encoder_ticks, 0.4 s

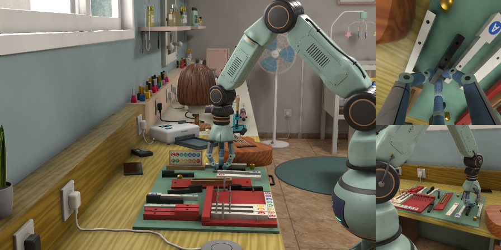R joints 28 29 108 9 34 -123, 398 -222 36, 1 0 -100, 4 100 0, 18, tips 0 -17 147, 14 9 147, -15 9 147. Torso joints 196. Base. Camera 371 1483 521, 8 -98 -20, -100 -8 -1
2362,2375,3273,2153,2435,653,18,0,-17,147,14,9,147,-15,9,147,196,0,0,2048

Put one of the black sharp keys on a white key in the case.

2362,2368,3275,2152,2440,658,3,0,-13,145,14,5,145,-13,6,146,196,0,0,2048
